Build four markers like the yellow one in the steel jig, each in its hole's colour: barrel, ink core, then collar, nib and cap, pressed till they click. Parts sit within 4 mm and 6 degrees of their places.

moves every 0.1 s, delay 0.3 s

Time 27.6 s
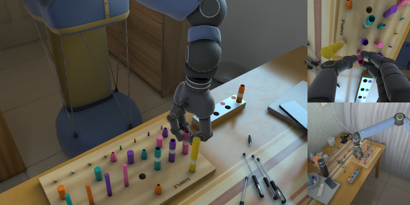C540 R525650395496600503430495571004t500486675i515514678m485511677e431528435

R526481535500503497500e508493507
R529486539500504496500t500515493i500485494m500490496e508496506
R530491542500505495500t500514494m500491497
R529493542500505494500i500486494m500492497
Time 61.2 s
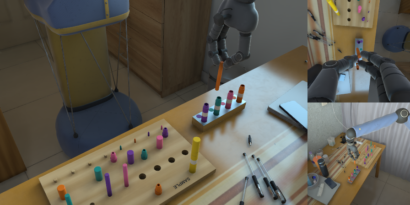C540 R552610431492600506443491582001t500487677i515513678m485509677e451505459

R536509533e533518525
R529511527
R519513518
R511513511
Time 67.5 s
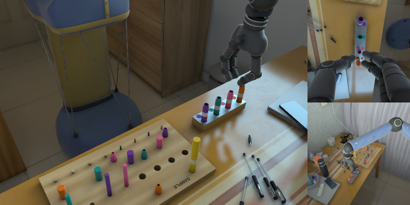C540 R564634441493600505443492582016t500480677i515519678m485518678e465519462

R460496465
R460496465
R460497465
R461498465e476497487
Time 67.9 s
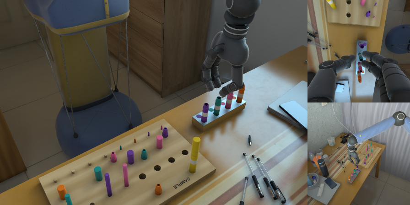C540 R547632425493600505443492582016t500480677i515519678m485518678e450514452

R461498465e477499487
R461498465e474509481
R460498464e473512480
R460500464e476508485
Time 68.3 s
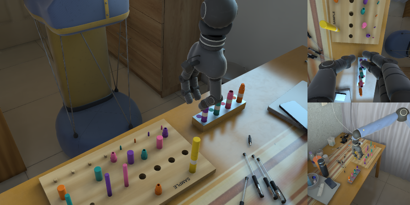C540 R530632409493600505443492582016t500480677i515519678m485518678e436512445

R460500465500500501500e479504489
R461500466e481504490
R461502465e482506490
R462504465e483507491
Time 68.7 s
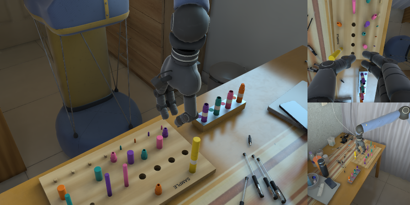C540 R513632393493600505443492582016t500480677i515519678m485518678e423513437

R463506467e482514488
R466507470e483520486
R472511476
R482512485
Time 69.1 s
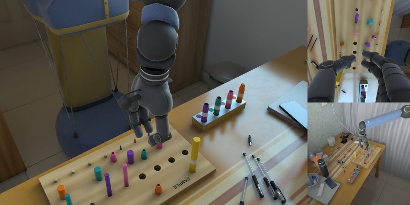C540 R496633377493600506443491582016t500480677i515519678m485518678e413514433

R491511493
R497508499
R499504501
R500501501
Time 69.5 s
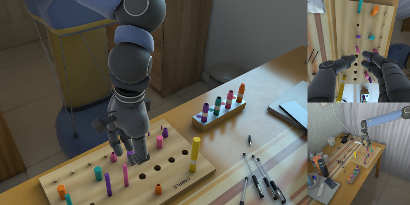C540 R486638368493600506443491582016t500480677i515519678m485518678e406520428

hold
hold
hold
hold
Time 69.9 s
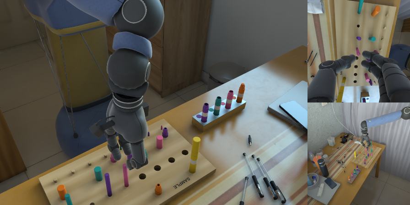C540 R485641367493600505443491582016t500480677i515519678m485518678e405521428

R500499502
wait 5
R501498502
hold
hold
hold
R500501502
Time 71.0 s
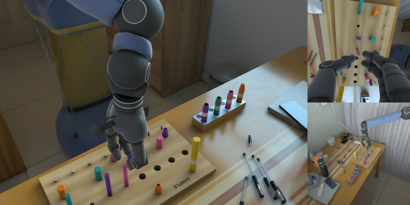C540 R485641367493600505443491582016t500480677i515519678m485518678e405521428

R500504502
R500507502
R500508501
R500507501
R501505501t500504500i500495500m500496500
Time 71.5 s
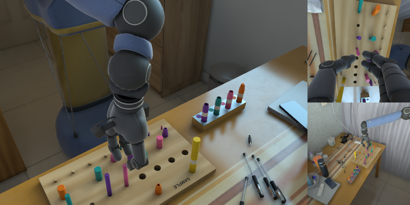C540 R485642368493600505443491582016t500480677i515519678m485518678e405522427

R501502502t500505500
R500501502t500505500i500494500m500496500
Rt500505500i500494500m500495500
Rt500505500i500494500
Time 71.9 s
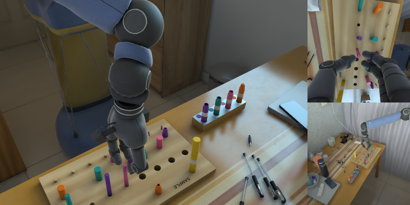C540 R485646367493600505443491582014t500481677i515518678m485518678e405524427

Rt500500499i500500499m500495500
Rt500499499i500500499m500495500
R500498501t500503499i500496499m500500499
R500495501t500506499i500494499m500500499
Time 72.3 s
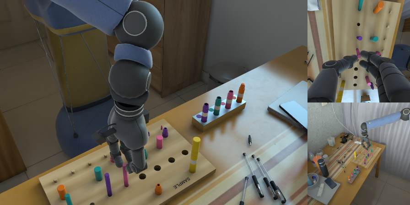C540 R485646368493600505443491582003t500487677i515513679m485512678e405524426

R501490502i500495499
R504481505i500495498
R508474509
R517472518
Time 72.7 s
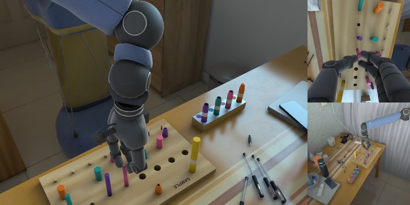C540 R485646367493600505443491582002t500487677i515513679m485509677e405524426

R527475527
R534478533
R536480535e525492511
R537483537e526493512
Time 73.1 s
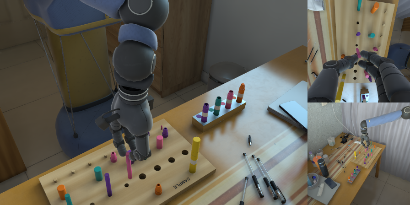C540 R489637371493600505443492582001t500488677i515513679m485509677e406519429

R537484537e527495512
R538485537e528498512
R538486537e529498513
R538487537
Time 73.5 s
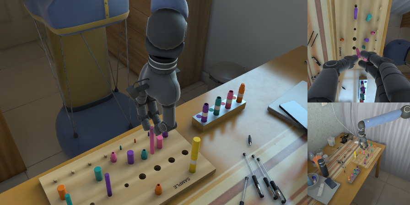C540 R504629385492600505443492582001t500488677i515513679m485509677e415514434

R538487537
R539487538
R538488537e533495521
R538489538e534490526
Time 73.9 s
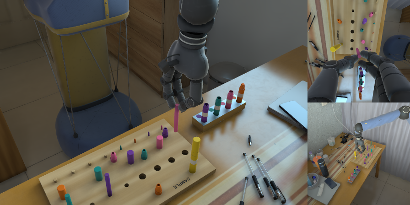C540 R520623401492600505443491582001t500488677i515513679m485509677e426511440

R538489538e534494525
R538491538e533502522
R538492537e533505522
R538494537
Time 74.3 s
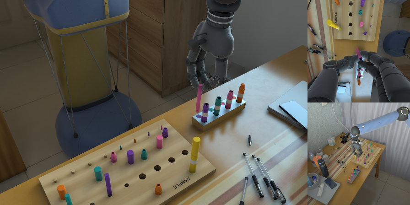C540 R537619417492600505443491582001t500488677i515513679m485509677e439508449

R537495536
R533499533
R528503528
R519508519
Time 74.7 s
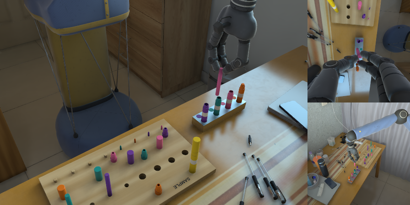C540 R553616432492600505443491582001t500488677i515513679m485509677e453508459

R510512510
R503509504
R500504502
R499501502500500499500
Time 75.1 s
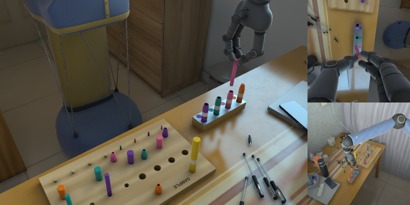C540 R565617444492600505443491582001t500488677i515513679m485509677e464511466

hold
hold
hold
hold
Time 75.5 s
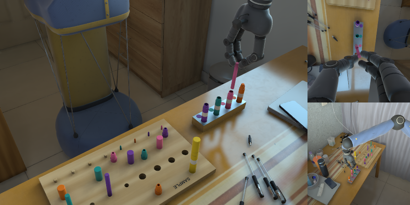C540 R566620445493600505443491582001t500488677i515513679m485509677e464513466

hold
hold
R500499501
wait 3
R499500501
R499502501
R499503501
R499504501
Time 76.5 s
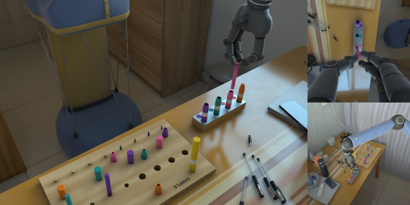C540 R566620445493600506443491582001t500488677i515513679m485509677e464513465

R499504501
R500504501
R500503501
R500503501
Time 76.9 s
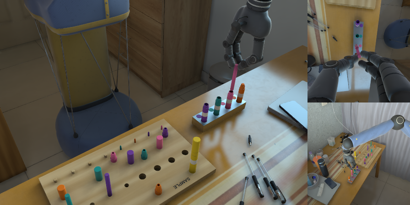C540 R566622445493600506443491582001t500488677i515513679m485509677e464514464

hold
hold
hold
R500502502
